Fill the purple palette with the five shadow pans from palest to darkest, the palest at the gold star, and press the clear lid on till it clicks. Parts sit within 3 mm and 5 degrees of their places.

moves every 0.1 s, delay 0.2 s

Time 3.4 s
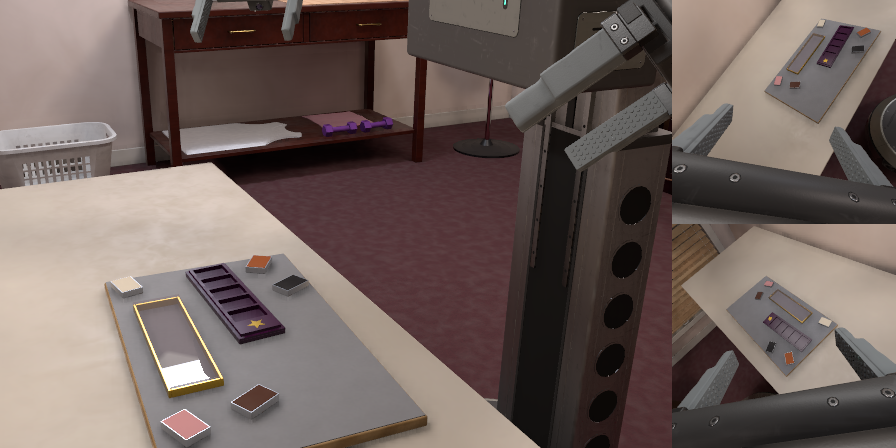C522 R472533494489563423402505519110e443495595 L539536377427565519557543570110e647474392

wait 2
L499502500501499500500
L496505500503498500500
L493509500505497499500e495511492
L490513500507496499500e493516489
L487516501509496499500e491521486
L484519502512495498500e488523484
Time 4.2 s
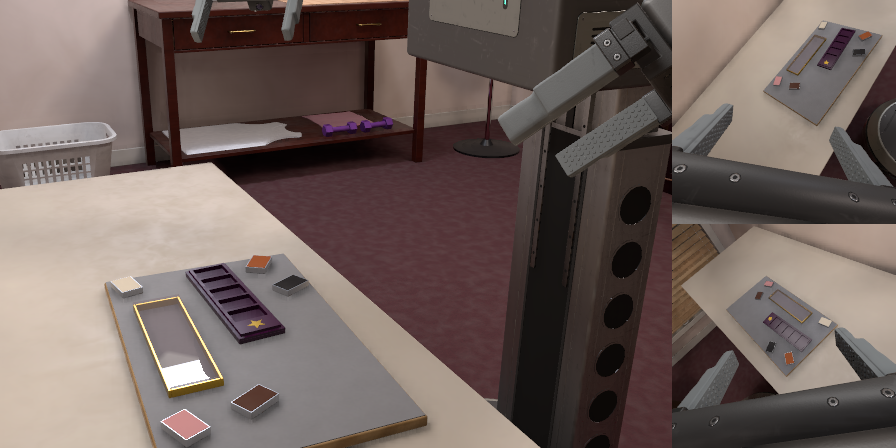C522 R472533494489563423402505519110e443495595 L538538377427565520555540573110e646476391

L480523503513494497500e483528481
L476527506515493496500e480530480
L472529509516492495500e475533479
L469531513517493494500e470535479
L464532517517493492500
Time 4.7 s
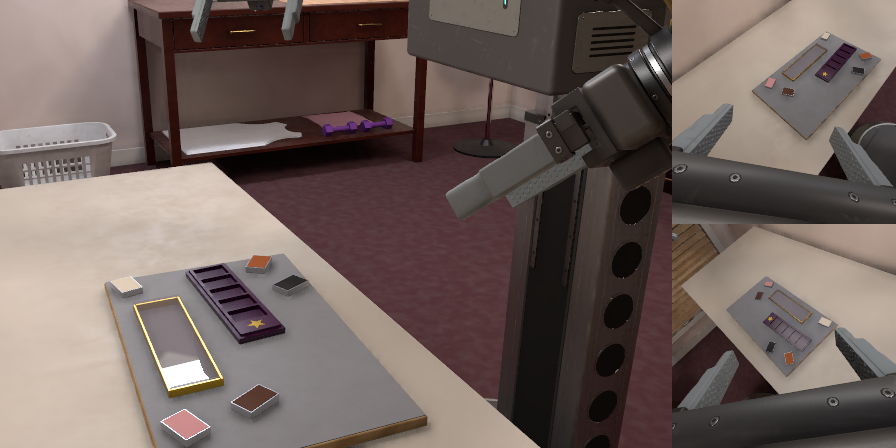C522 R472533494488563423402505519110e443495595 L528549379427563527549520585110e639488383

L461534522518493491500
L458534526518493489500
L455534532517494488500e445535483
L454532537515495486500e440531487
L453530541514496485500e433525490
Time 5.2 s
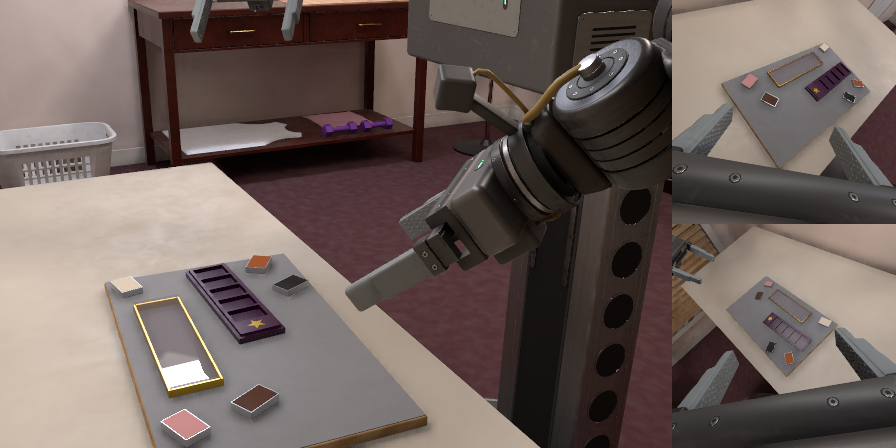C522 R472533494488563423402505519110e443495595 L510565389433564538539487591110e621505373

L454529546512496484500e431523495
L453526550510496483500e426519500
L456523551507496482500e424512505
L458520552504497482500e420507511
L461518553500497482500e422500516
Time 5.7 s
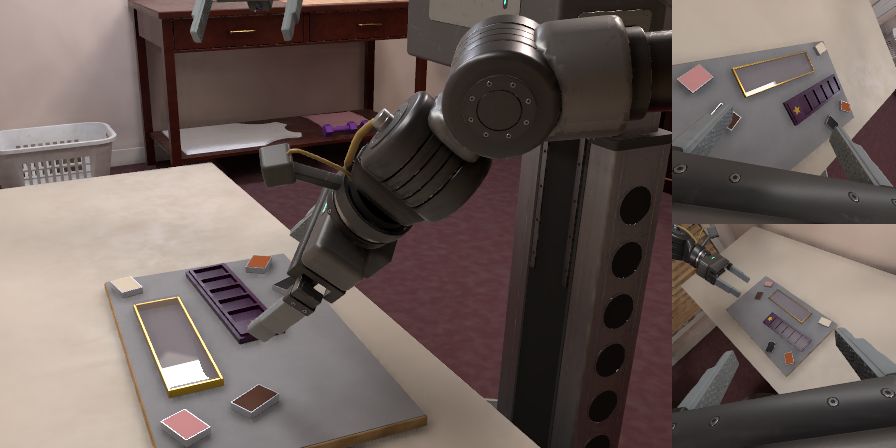C522 R472533494488563423402505519110e443495595 L487579411448571548525459588110e588518369

L464515553497496483500e422495522
L468512549495495484500e426491527
L469509545493493485500e430487532
L471508538490489486500e432482537
L472506531487485488500e438478540
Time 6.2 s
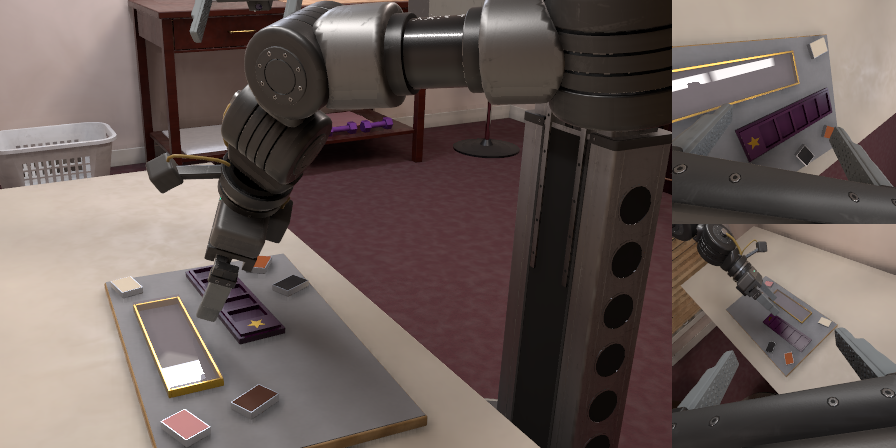C522 R472533494488563423402505519110e443495595 L471587433466582545508455589110e551518378

L473503525486483490500e443474543
L474499520485482494500e449474545
Re500500500 L474495516484482497500e455473547
Re500500499 L475492513484483500500e461474547
L476489510485484503500e466475547
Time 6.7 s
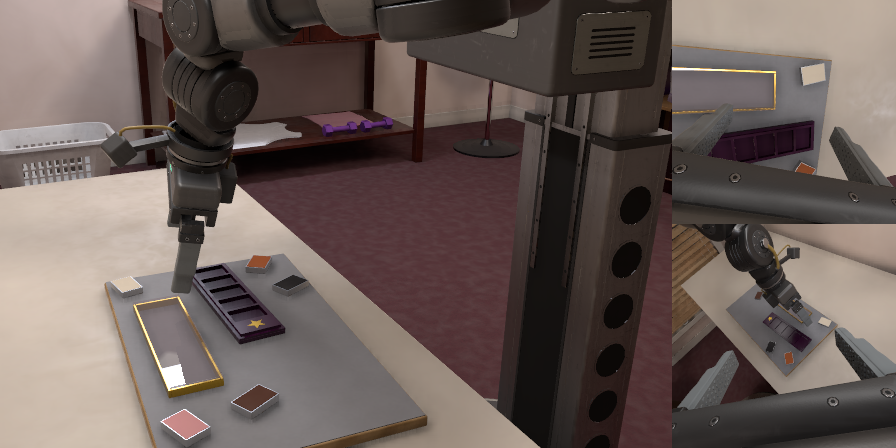C522 R472533494489563423402505519110e443495595 L456589449474595517476477594110e522508397

L478487509486485505500e473478543
L479485507487486506500e478479541
L481484506489488507500e481480539
L483485505490490508500e486482534
L485485504492491508500e489486529
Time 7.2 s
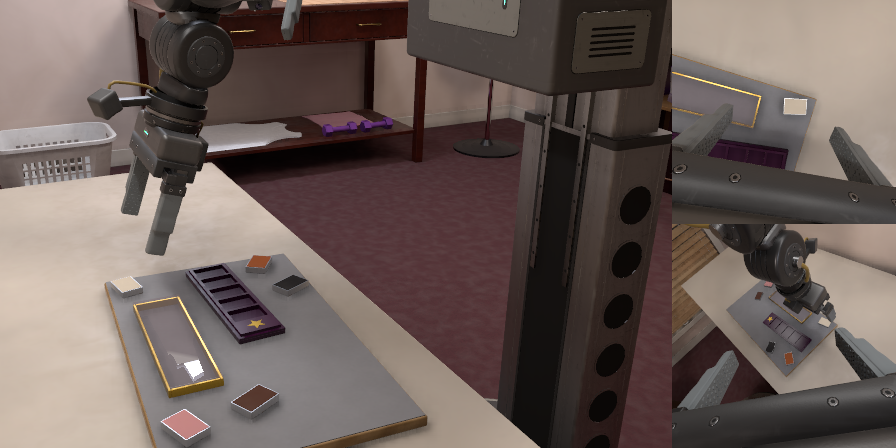C522 R472533494489563423402505519110e443495595 L446584453469595490455495589110e506497419

L487486503493493507500e491488526
L490489502495495506500e494491519
L494492502496497504500
L497496501498498503500
L499498501499499501500
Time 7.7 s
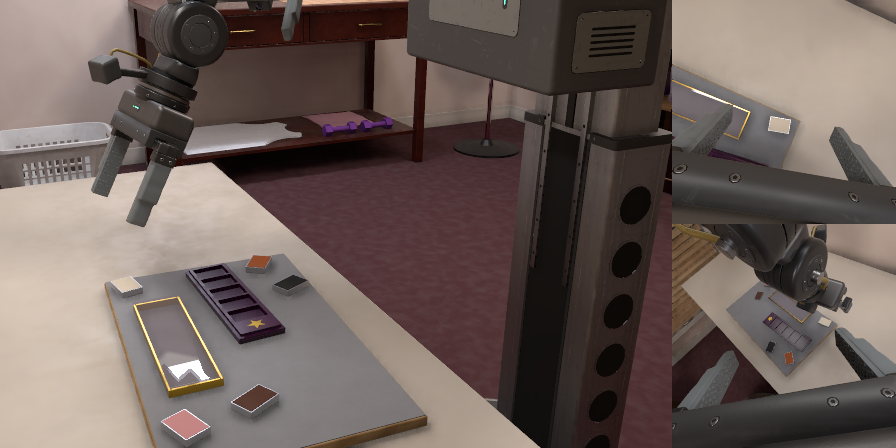C522 R472533494489563423402505519110e443495595 L439577455460587472442500582110e501490432

hold
hold
L500515500500500500460
L500531500500500500460
R500500500 L500540500500500500460
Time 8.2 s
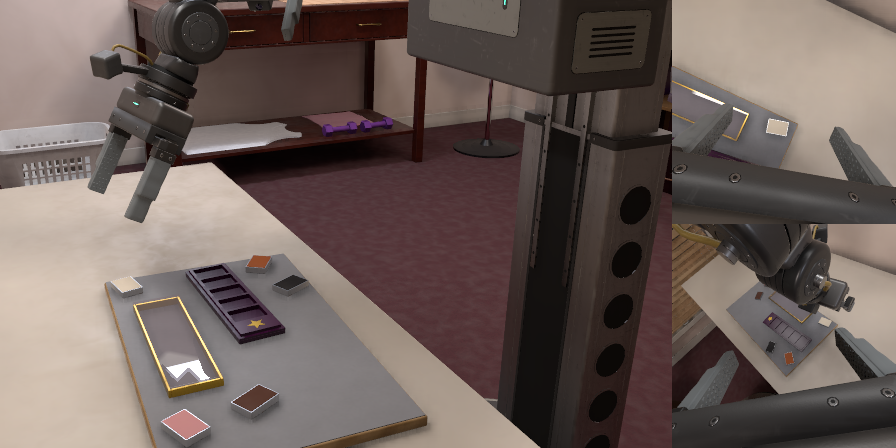C522 R472533494489563423402505519110e443495595 L438576455459586470441500581110e501489434

L500536499500500500460
L500522500500500500463
hold
hold
hold
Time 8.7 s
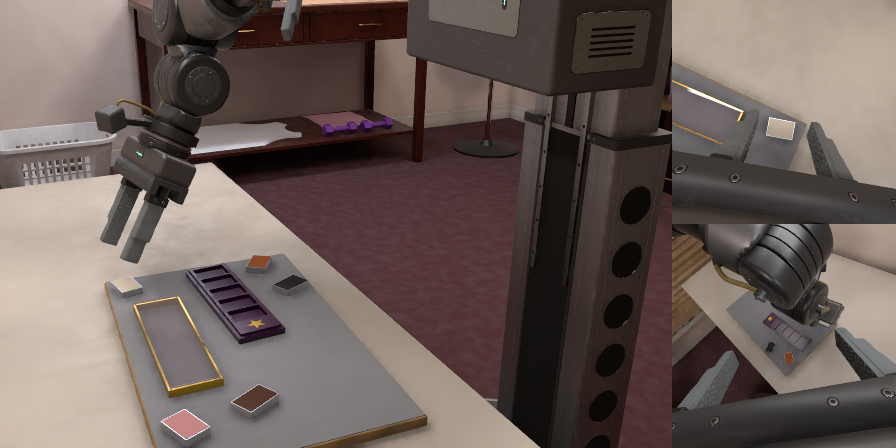C522 R472533494489563423402505519110e443495595 L438591455460587470441500581056e499500436

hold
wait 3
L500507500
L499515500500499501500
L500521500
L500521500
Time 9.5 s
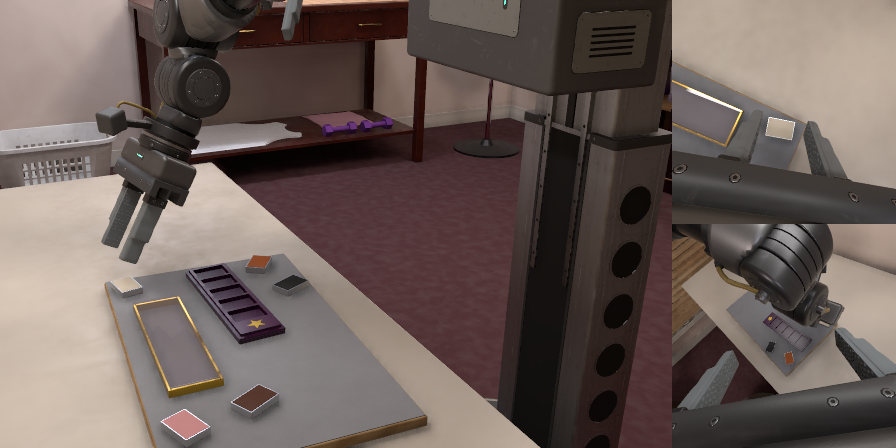C522 R472533494489563423402505519110e443495595 L438593455459586470441500581048e499500436

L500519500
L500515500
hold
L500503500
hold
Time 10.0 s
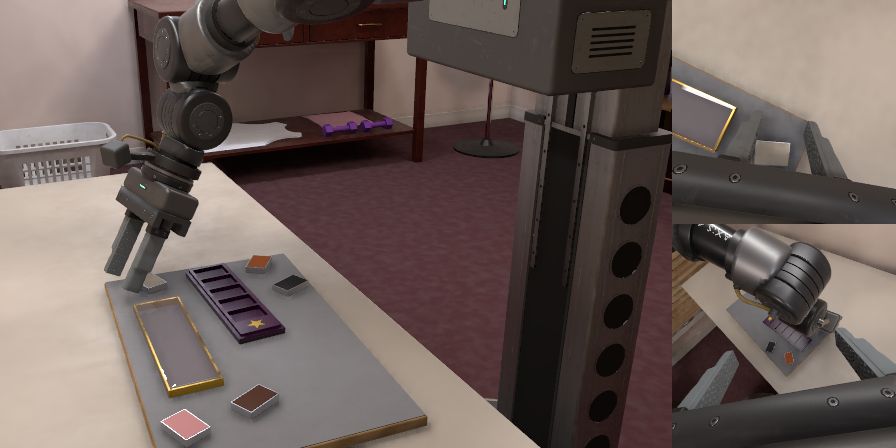C522 R472533494489563423402505519110e443495595 L438602455459586470440500580048e499508437

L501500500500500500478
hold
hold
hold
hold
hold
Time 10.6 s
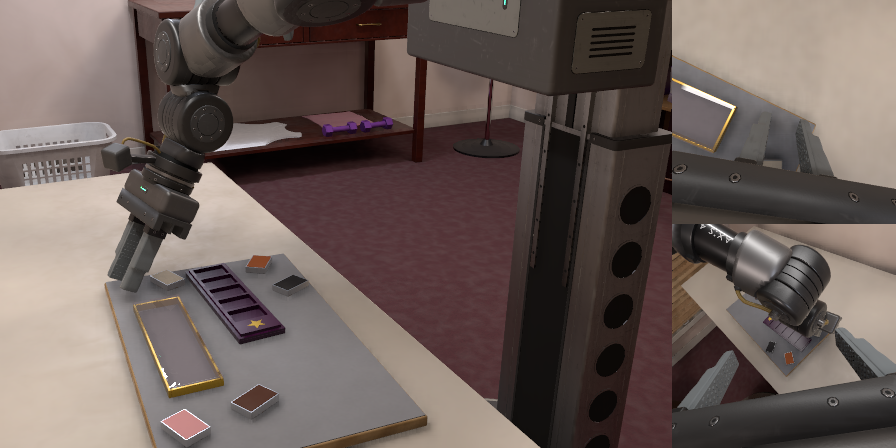C522 R472533494489563423402505519110e443495595 L438602455459586470441500580026e499508437

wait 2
L500493500500500500522
L500486500e499486499
L499483500
L500487500
L500492500
L500494500
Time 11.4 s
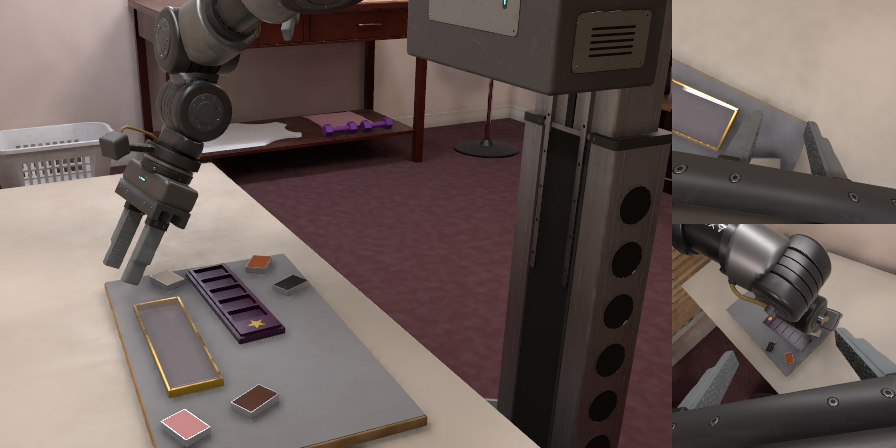C522 R472533494489563423402505519110e443495595 L438598455459586470441500580048e499504437

hold
hold
hold
L512493505500495499500
L524489510501491499500
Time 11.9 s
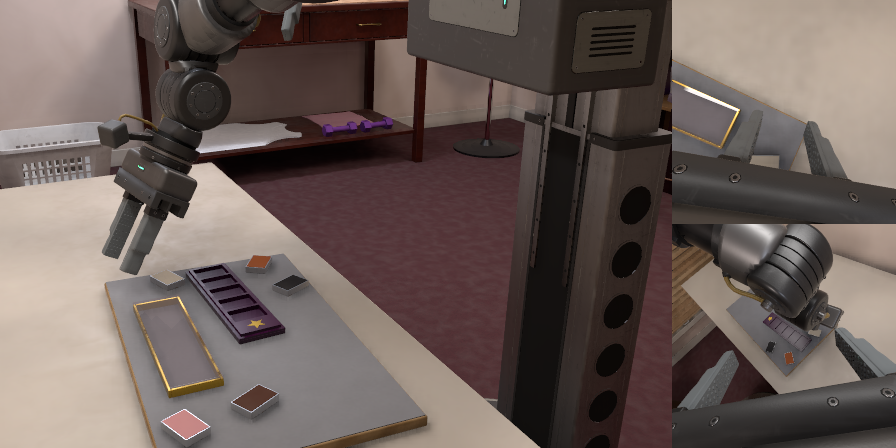C522 R472533494489563423402505519110e443495595 L438595455459586470441500580048e499503437

L529496514501489499500
L526507513501490499500e496503512
L516510508e496501512
L507505502500497499500e497500506
hold
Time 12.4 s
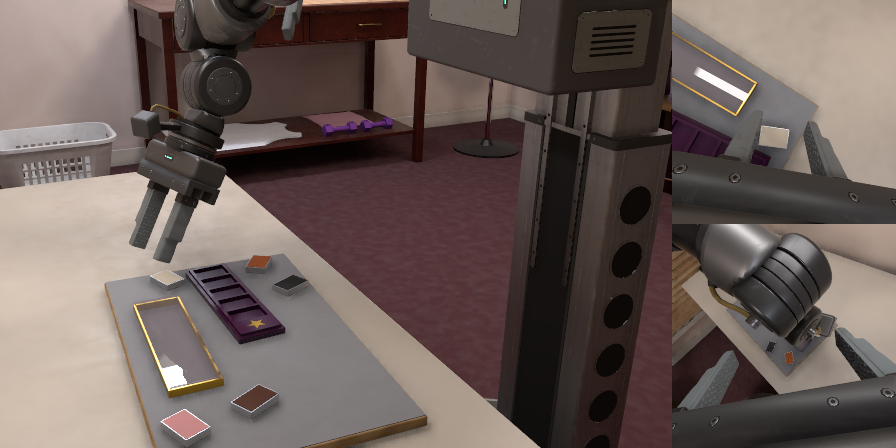C522 R472533494489563423402505519110e443495595 L447594460464587466431499572048e498502439

L501500500
hold
L501504500
L502511499500499500500
L502516499
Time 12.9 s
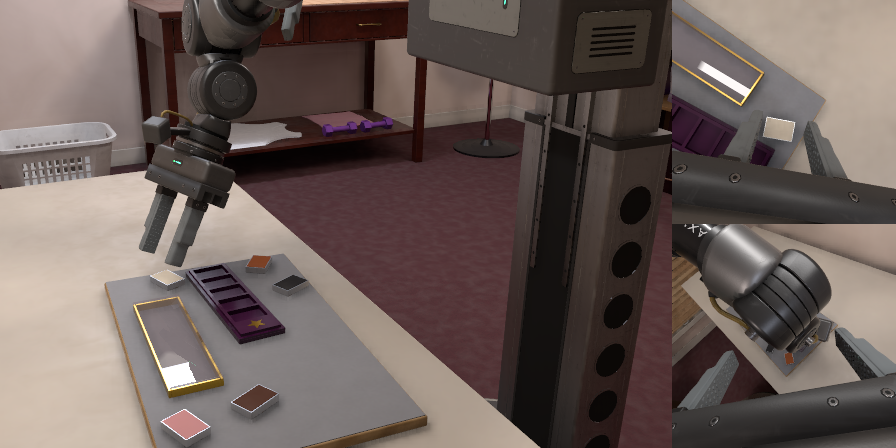C522 R472533494489563423402505519110e443495595 L449596460466587465429500571048e498502441

L501516499
L500511500
hold
hold
L500500500
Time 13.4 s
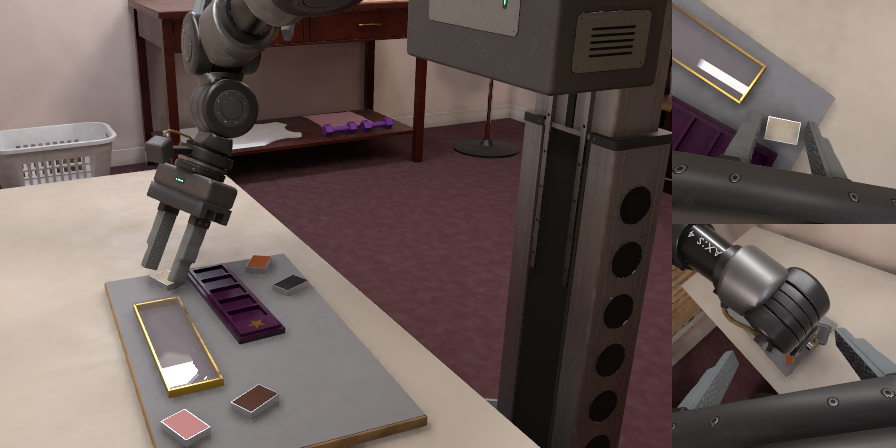C522 R472533494489563423402505519110e443495595 L449602460466587465428500570048e498507441

L500500500500500500478
hold
hold
hold
hold
hold
